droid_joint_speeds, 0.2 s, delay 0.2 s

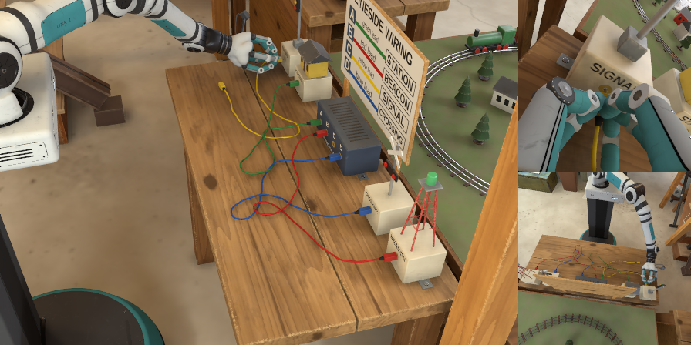R joints -44 83 52 75 -45 62, 777 450 49, 93 -6 -37, -19 -93 -31, 7, tips 0 -11 140, 3 -1 136, 7 8 140, -1 14 141, -11 -8 142. Torso joints 753. Base. Camera 293 -1124 997, 20 73 -65, 96 -27 0

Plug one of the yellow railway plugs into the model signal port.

[0.02, 0.05, -0.11, 0.04, 0.03, -0.08, 0.93, 0.000, 0.000, 0.000, 0.000, 0.000, 0.000, 0.000, 0.000, 0.000, 0.000, 0.000, 0.000, 0.000, 0.000, 0.000, 0.000, 0.000, 0.000, 0.00]
